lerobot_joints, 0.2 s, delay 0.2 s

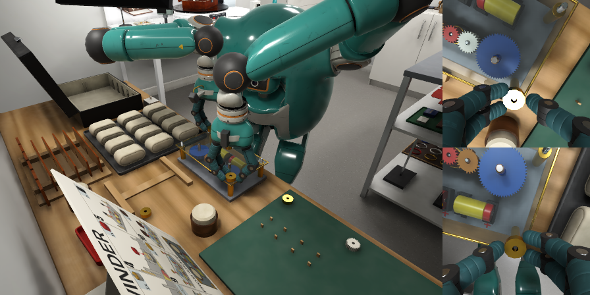R joints 112 54 -63 135 99 -95 -161, 332 -74 876, 0 0 -100, -4 -100 0, 19, tips 0 -21 145, 12 15 147, -12 15 146. L joints 150 49 -120 100 -57 62 155, 501 70 876, -1 0 -100, -3 100 0, 19, tips 0 19 145, 12 -16 146, -12 -18 146. Torso joints 359. Base. Camera 953 273 1291, -73 -37 -57, -45 89 -1
{"right_j1.pos": 112.1, "right_j2.pos": 54.1, "right_j3.pos": -63.4, "right_j4.pos": 134.7, "right_j5.pos": 99.5, "right_j6.pos": -95.1, "right_j7.pos": -161.1, "right_grip.pos": 15, "right_thumb_x.pos": 0.0, "right_thumb_y.pos": -21.2, "right_thumb_z.pos": 145.5, "right_index_x.pos": 11.5, "right_index_y.pos": 15.4, "right_index_z.pos": 146.5, "right_middle_x.pos": -11.5, "right_middle_y.pos": 15.2, "right_middle_z.pos": 146.2, "left_j1.pos": 150.0, "left_j2.pos": 48.6, "left_j3.pos": -119.6, "left_j4.pos": 99.6, "left_j5.pos": -56.8, "left_j6.pos": 62.2, "left_j7.pos": 154.5, "left_grip.pos": 15, "left_thumb_x.pos": 0.0, "left_thumb_y.pos": 19.4, "left_thumb_z.pos": 144.8, "left_index_x.pos": 11.5, "left_index_y.pos": -16.4, "left_index_z.pos": 146.5, "left_middle_x.pos": -11.5, "left_middle_y.pos": -17.5, "left_middle_z.pos": 146.5, "t1.pos": 359.1, "forward.pos": 0.0, "left.pos": 0.0, "turn_left.pos": 0.0}

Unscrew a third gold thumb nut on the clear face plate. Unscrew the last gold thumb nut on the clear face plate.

{"right_j1.pos": 113.9, "right_j2.pos": 55.0, "right_j3.pos": -64.6, "right_j4.pos": 134.7, "right_j5.pos": 100.5, "right_j6.pos": -93.8, "right_j7.pos": -130.3, "right_grip.pos": 22, "right_thumb_x.pos": 0.0, "right_thumb_y.pos": -22.7, "right_thumb_z.pos": 146.0, "right_index_x.pos": 11.5, "right_index_y.pos": 21.6, "right_index_z.pos": 146.5, "right_middle_x.pos": -11.5, "right_middle_y.pos": 22.5, "right_middle_z.pos": 146.2, "left_j1.pos": 146.6, "left_j2.pos": 50.4, "left_j3.pos": -113.8, "left_j4.pos": 99.7, "left_j5.pos": -60.8, "left_j6.pos": 66.2, "left_j7.pos": 125.5, "left_grip.pos": 22, "left_thumb_x.pos": 0.0, "left_thumb_y.pos": 22.8, "left_thumb_z.pos": 145.3, "left_index_x.pos": 11.5, "left_index_y.pos": -23.4, "left_index_z.pos": 146.7, "left_middle_x.pos": -11.5, "left_middle_y.pos": -22.1, "left_middle_z.pos": 146.0, "t1.pos": 358.9, "forward.pos": 0.1, "left.pos": 0.1, "turn_left.pos": 0.0}
